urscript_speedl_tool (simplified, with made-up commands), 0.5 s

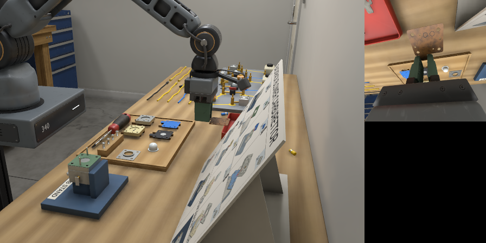R 58 307 841, 0 100 0, -26 0 -97, 13. Base. Camera 1221, 0 36 93, 100 -1 0

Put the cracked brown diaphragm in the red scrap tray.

speedl(in_tool([0.140, -0.172, 0.059, 0.00, 0.00, 0.00]), a=5)
rq_move(231)
set_base([0.000, 0.000, 0.000])
